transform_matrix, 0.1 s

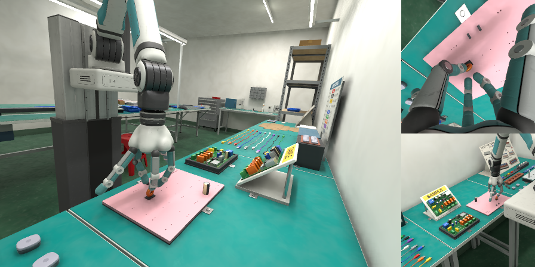R 548 -211 47, 0 0 -100, 100 0 0, 20, tips 0 -18 147, 113 -37 129, 11 15 147, -10 15 147, -110 -36 132. Base. Camera 850 -522 275, -47 86 -22, 86 50 9
matrix: 0.003 1.000 0.002 0.548 1.000 -0.003 -0.001 -0.211 -0.001 0.002 -1.000 0.047; gripper: 0.020; thumb: 0.000 -0.018 0.147; index: 0.113 -0.037 0.129; middle: 0.011 0.015 0.147; ring: -0.010 0.015 0.147; little: -0.110 -0.036 0.132
base: 0.000 0.000 0.000

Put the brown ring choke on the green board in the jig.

matrix: 0.003 1.000 0.002 0.547 1.000 -0.003 -0.001 -0.211 -0.001 0.002 -1.000 0.038; ring: -0.011 0.014 0.147; little: -0.114 -0.037 0.128
